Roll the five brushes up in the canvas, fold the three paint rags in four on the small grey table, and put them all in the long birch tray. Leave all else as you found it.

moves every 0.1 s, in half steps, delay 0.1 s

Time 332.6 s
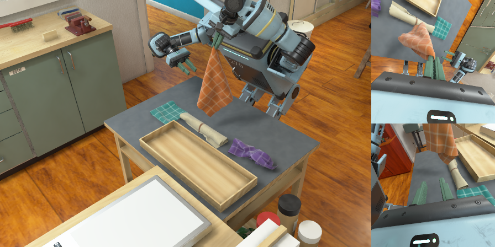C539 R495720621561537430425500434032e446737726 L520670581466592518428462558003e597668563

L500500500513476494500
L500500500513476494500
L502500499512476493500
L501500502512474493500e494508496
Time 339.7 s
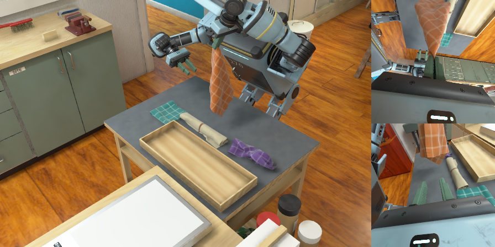C539 R495720621561537430425500434032e446737726 L520670581466590526426492434003e598669563

L500500500502498499500
hold
hold
hold
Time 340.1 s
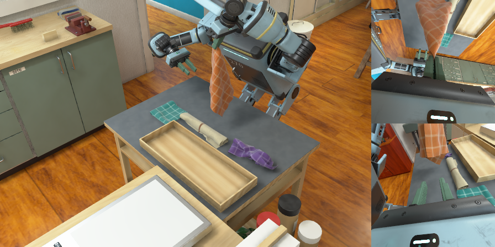C539 R495720621561537430425500434032e446737726 L520670581466590527427493432003e598669563

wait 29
R507500495500506500500
R512498488500514500500
R519496483500520500500
R524494481500524500500
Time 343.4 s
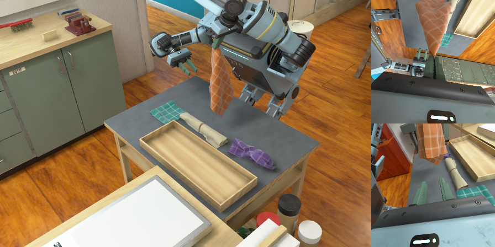C539 R496720620557537427421500438032e445737726 L520670581466590527427493432003e598669563

R529494476500528500500e494472485
R530494474498530501500e495472474
R532494473498532501500
R534494472498534501500
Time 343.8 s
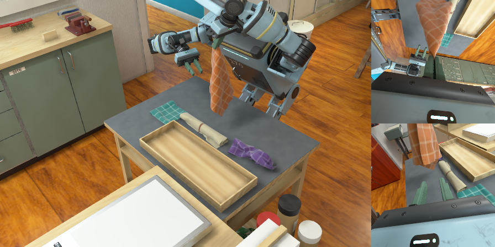C539 R503719615539537416409499458032e444731719 L520670581466590527427493432003e598669563

R531492471499536498500
R529490472499536498500
R530492474497536499500
R528492475498534501500
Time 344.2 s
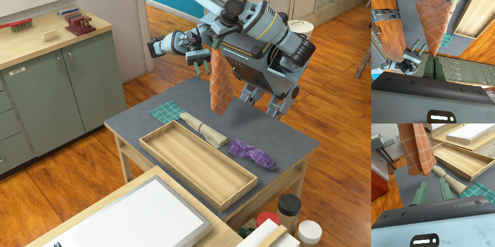C539 R509717609519536409402500479032e446730707 L520670581466590527427493432003e598669563

R525492478498530501500
R522494481500526500500e525478428
R520496485499522498500
R515496489498518501500
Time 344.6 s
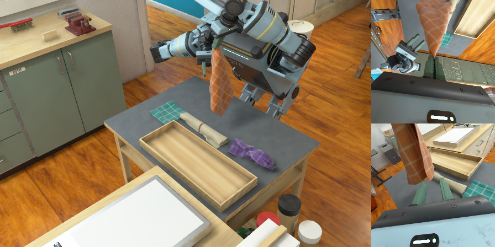C539 R515715604496535406400500504032e454726685 L520670581466590527427493432003e598669563

R508498494
R501500497500502500500
hold
hold
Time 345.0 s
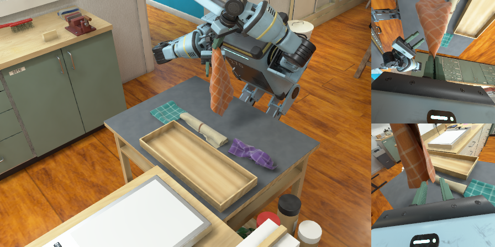C539 R517715603490534406401500510032e456725682 L520670581466590527427493432003e598669563

R501502493500500500497
R500506485500500500495
R499508477
R498510470
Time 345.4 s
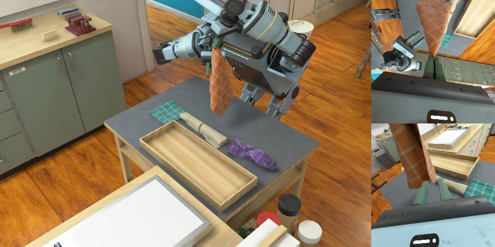C539 R517716602490534406401500510027e456726681 L520670581466590527427493432003e598669563

R498512470
R499512472500500500497
R498510475
R498506481
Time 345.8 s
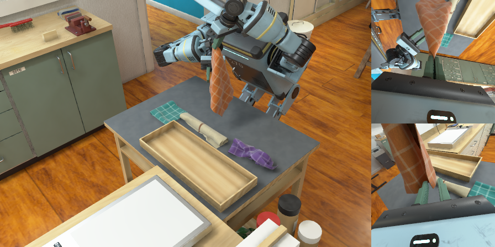C539 R517718595490534407401500510024e458728680 L520670581466590527427493432003e598669563

R500504489
hold
hold
hold
